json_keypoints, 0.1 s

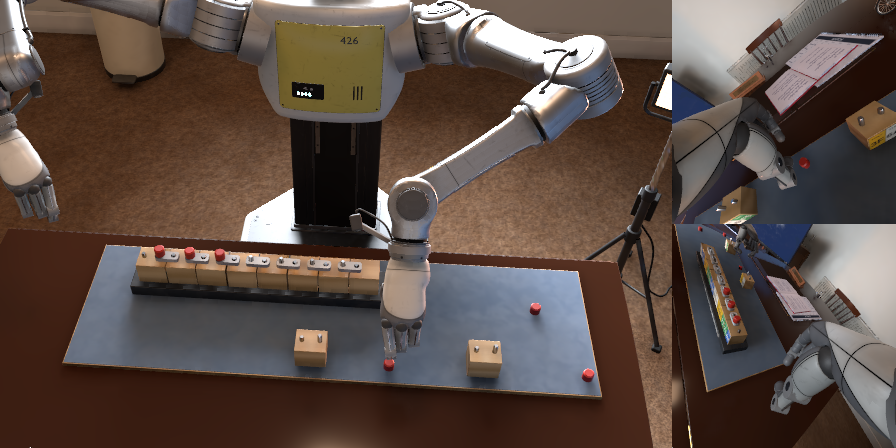R 559 -450 181, 0 0 -100, 76 65 0, 16, tips 16 28 123, 17 74 124, 6 47 80, -11 43 71. L 715 146 85, 5 0 -100, -100 0 -5, 14, tips 16 -29 122, 18 -73 124, 7 -47 80, -11 -43 71. Base. Camera 1442 102 1116, -69 -5 -72, -7 100 1
{"right": {"points": [559.2, -450.1, 301.0, 545.5, -461.3, 181.0, 572.9, -438.1, 181.0], "thumb": [16.0, 28.2, 122.6], "index": [17.4, 73.6, 123.8], "middle": [6.5, 46.9, 80.0], "ring": [-10.5, 43.1, 71.2]}, "left": {"points": [708.8, 146.3, 204.9, 697.4, 146.1, 84.2, 731.7, 146.0, 85.9], "thumb": [16.2, -29.2, 122.3], "index": [17.8, -73.0, 123.7], "middle": [6.7, -46.5, 80.1], "ring": [-10.6, -43.5, 70.9]}, "base": [0.0, 0.0, 0.000]}

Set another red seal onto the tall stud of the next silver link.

{"right": {"points": [559.2, -449.9, 301.1, 545.5, -461.2, 181.0, 573.0, -437.9, 181.1], "thumb": [15.8, 27.9, 122.1], "index": [17.4, 73.5, 123.2], "middle": [6.4, 47.2, 80.1], "ring": [-10.5, 43.1, 71.3]}, "left": {"points": [708.6, 146.4, 193.1, 697.2, 146.2, 72.4, 731.6, 146.1, 74.1], "thumb": [16.5, -29.5, 122.4], "index": [17.8, -72.9, 123.6], "middle": [6.7, -46.7, 79.5], "ring": [-10.6, -43.6, 70.3]}}
